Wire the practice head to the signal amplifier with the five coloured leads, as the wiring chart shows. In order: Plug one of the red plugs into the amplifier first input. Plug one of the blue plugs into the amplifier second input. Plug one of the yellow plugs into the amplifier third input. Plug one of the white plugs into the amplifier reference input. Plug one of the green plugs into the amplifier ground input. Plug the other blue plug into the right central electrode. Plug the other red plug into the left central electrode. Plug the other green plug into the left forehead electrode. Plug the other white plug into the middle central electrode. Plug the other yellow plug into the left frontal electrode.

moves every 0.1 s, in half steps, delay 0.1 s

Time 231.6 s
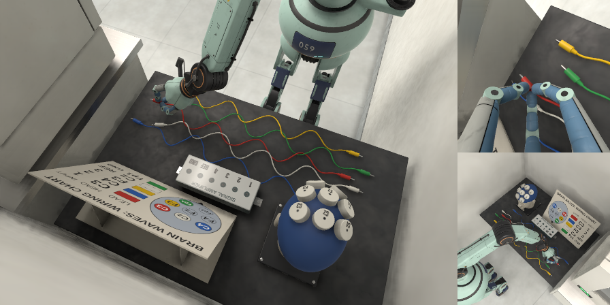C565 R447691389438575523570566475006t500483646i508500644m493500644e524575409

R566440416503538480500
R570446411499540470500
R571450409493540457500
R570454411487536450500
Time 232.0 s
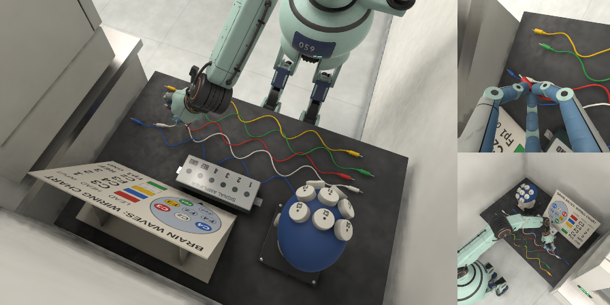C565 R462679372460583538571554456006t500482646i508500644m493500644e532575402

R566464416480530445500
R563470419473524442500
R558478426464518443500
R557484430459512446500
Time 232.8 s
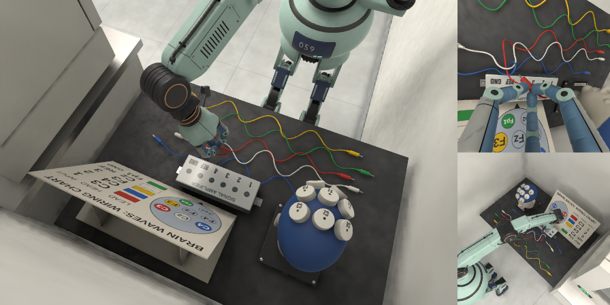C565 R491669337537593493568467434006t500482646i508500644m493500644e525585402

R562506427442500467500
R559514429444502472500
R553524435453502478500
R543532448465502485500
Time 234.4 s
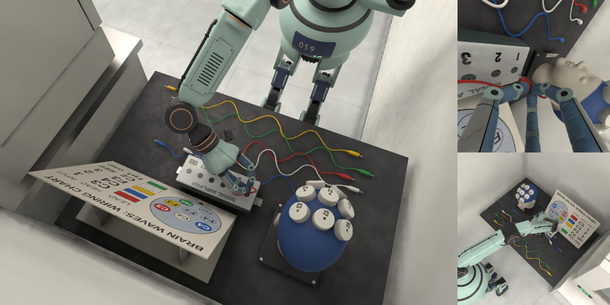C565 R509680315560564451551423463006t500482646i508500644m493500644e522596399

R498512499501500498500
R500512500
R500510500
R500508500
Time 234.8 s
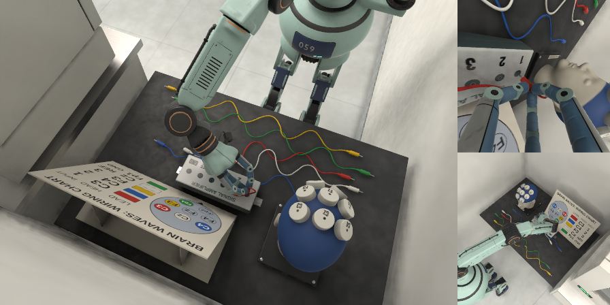C565 R508683315561563452551422462006t500482646i508500644m493500644e522599399

R500508500
R500508500
R499510502
R497512501
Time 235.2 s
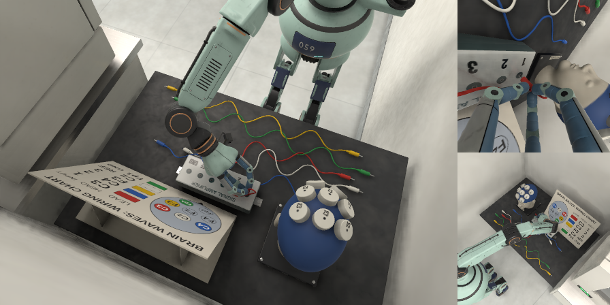C565 R508684315561563452551422462006t500482646i508501644m493501644e521600399

hold
hold
hold
R499512504
R497520507
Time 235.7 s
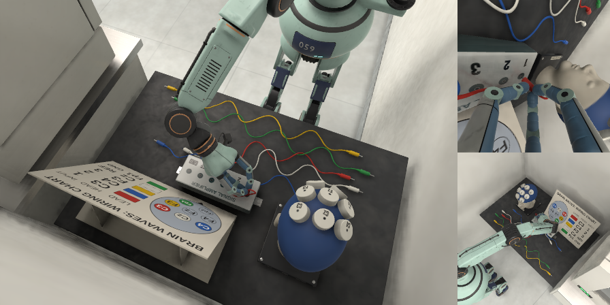C565 R508685315561563451551422463006t500482646i507502644m493502644e521601399

R495522507
R496524505
R499526502i487493492m513493492
R500526500m513491491
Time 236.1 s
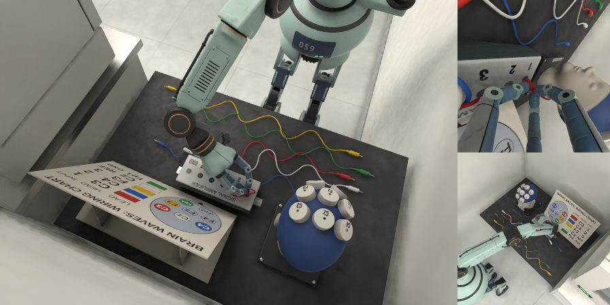C565 R507687316561563451550422463009t500483646i507506645m493506645e520602399

R500520500i487492492m513493492
Ri487492492m513492492
hold
hold
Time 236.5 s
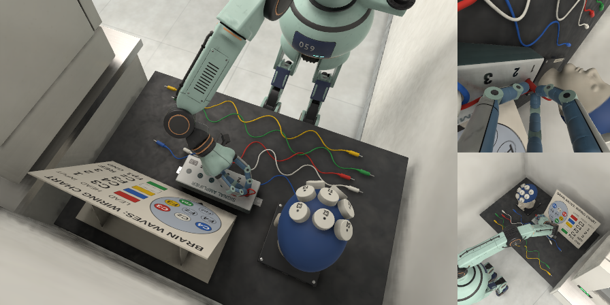C565 R507688317561562451550422463010t500482646i507508645m493507645e520604399

hold
R503508499i509501501m490501501
R500500500i511501502m489501502
R491484507i512502502m487502502
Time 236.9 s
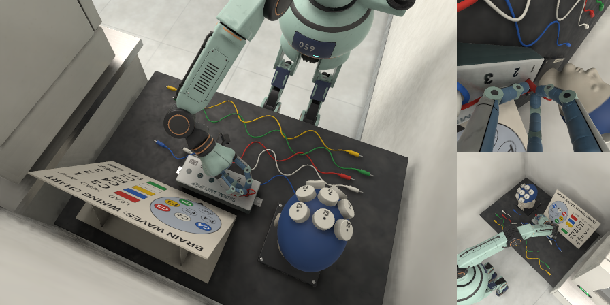C565 R507689317561562451550422463010t500482646i508508645m492507645e520603399

R479466516503500503500i506502501m494502501
R466458528508500512500i500501500m500501500
R454458536516500521500i498500500m503500500
R446464539526500533500
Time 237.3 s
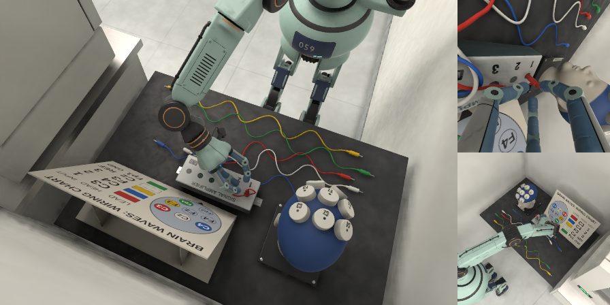C565 R503683320558566453553425460023t500482646i518509647m482509647e519598401

R443476542533500543500i498499500
R445486543539500549500
R448494540540500552500
R452498537542500552500
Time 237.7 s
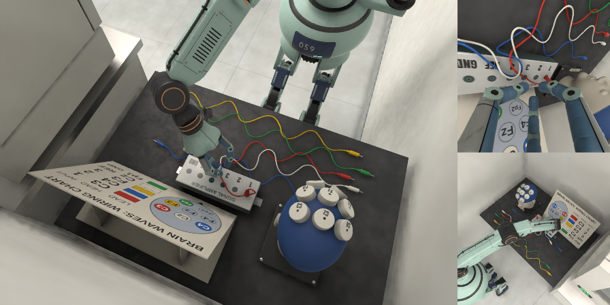C565 R492678328540586467568448449020t500482646i516509647m484509647e523585403

R452502535542500552500
R455506534539500554500
R452510535539498554500
R452514535539498554500
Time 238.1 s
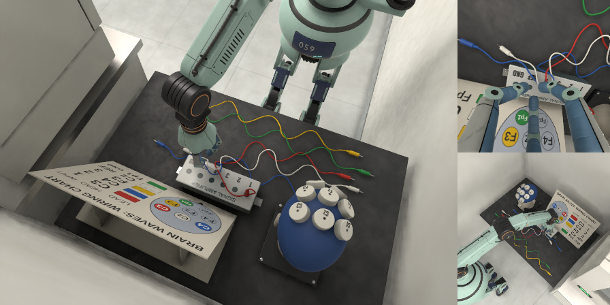C565 R480679338504600495580494440019t500482646i515509647m485509647e530581400

R452520537541500554500
R452526537538500551500
R452530537535500548500
R455540534529500541500
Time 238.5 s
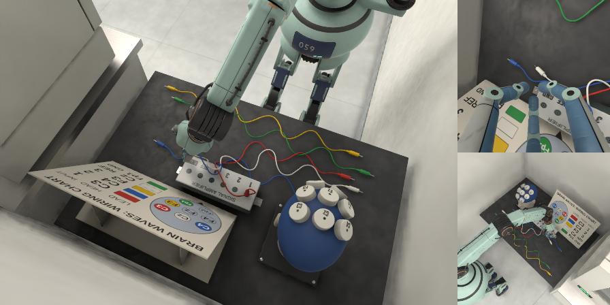C565 R467682348464590526572544447019t500482646i515509647m485509647e534586394

R461546528522500532500
R473546520514500518500
R485540511
R493524506
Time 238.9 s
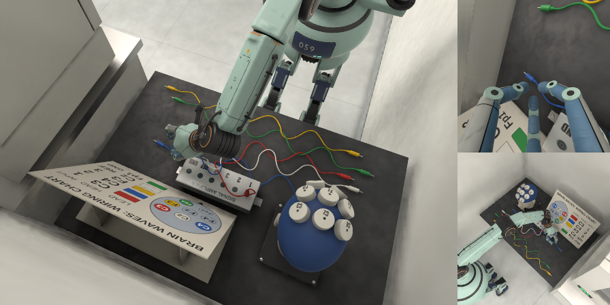C565 R458691354446574540560567456019t500482646i515509647m485509647e533598391

R499508502
hold
hold
R486508503
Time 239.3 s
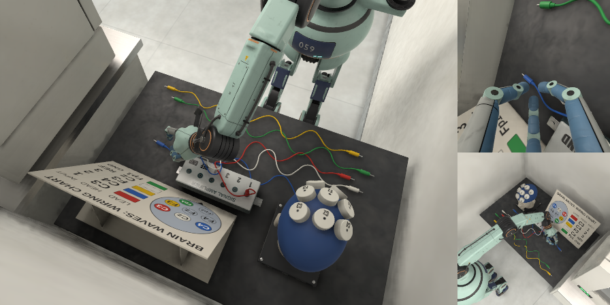C565 R457693355445573540559568457019t500482646i515509647m485509647e533601390

R470518506498498499500
R462524509
R464528510498498499500
R473530509
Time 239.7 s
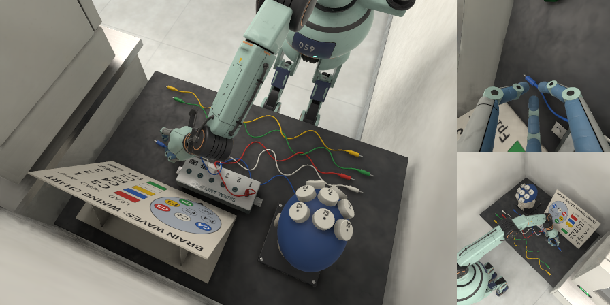C565 R452696356445574539560567457019t500482646i515509647m485509647e530605391

R485530507
R494526504500498500500
R499520502
R500510500
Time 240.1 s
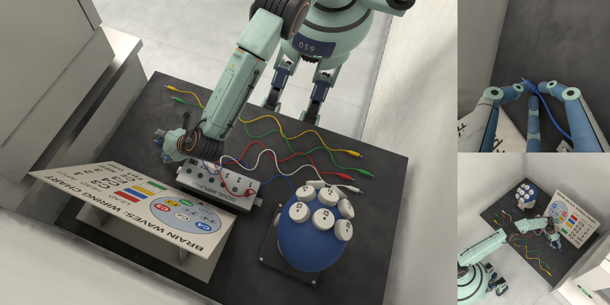C565 R448703358445574539560567457019t500482646i515508646m485508647e527611392

hold
Ri501504501m500503501
Rm499504501
Ri489497498m511496498
Ri484494494m516494494
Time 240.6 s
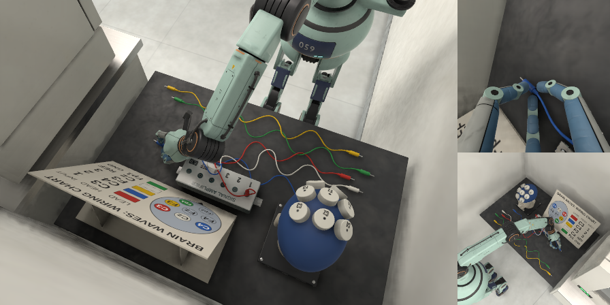C565 R448703357445574538560567457017t500482646i515506646m485506646e527611392

Ri486495494m514495494
Ri492499497m508498497
Ri493501498m507500497
Ri493502498
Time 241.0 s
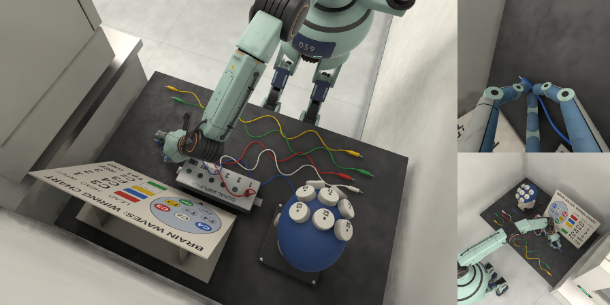C565 R448704358445574538561567457008t500482646i508502645m492502645e527612392

hold
hold
hold
hold
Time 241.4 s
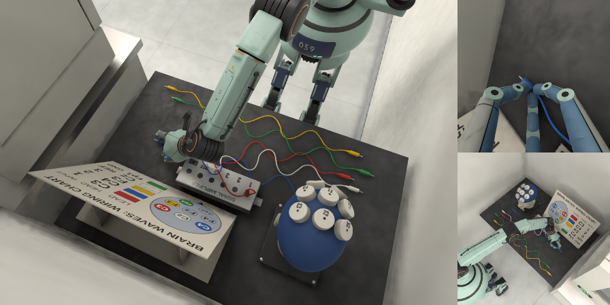C565 R448704358445574538560567457008t500482646i508503645m492503645e527612392

Ri486495491m514495491
Ri485494491m515495491
hold
Ri487497493m514497493
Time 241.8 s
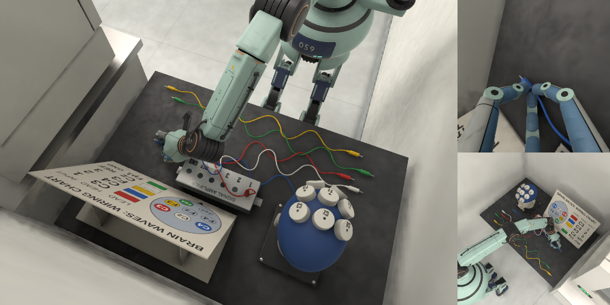C565 R448704358445574538561567457006t500482646i508500644m492501644e527612392

Ri487499493m514499493
hold
hold
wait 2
R490482503
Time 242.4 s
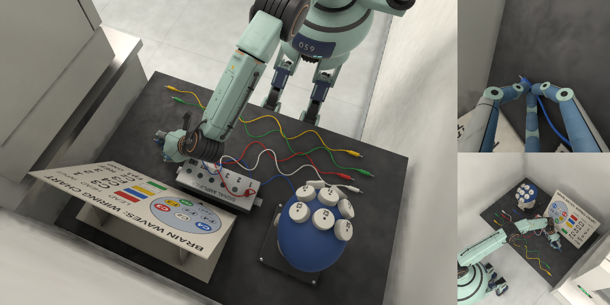C565 R448704358445574538561567457006t500483646i508500644m492500644e527612392

R483462506499500497500
R492442499492502493500
R511430487485504484500
R535426470474508473500
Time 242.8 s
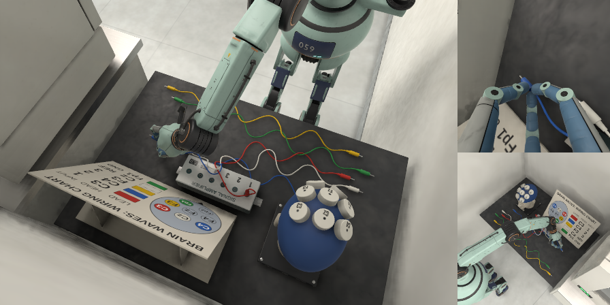C565 R447695357448578536563563454006t500482646i508500644m492500644e526606393

R554432459464512460500
R565442454458512454500
R565452454454512452500
R563460458455512451500
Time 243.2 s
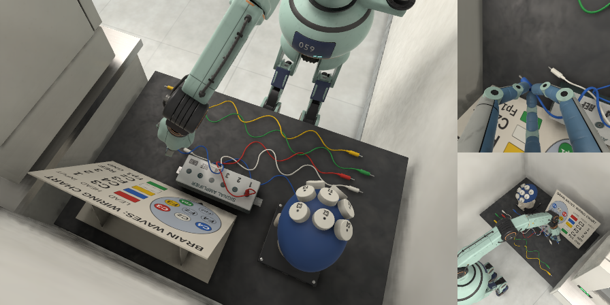C565 R458683349471594519571534438006t500482646i508500644m492500644e527589398

R561466457455512451500
R562472455453512450500
R564478456453512450500
R567484455453512450500
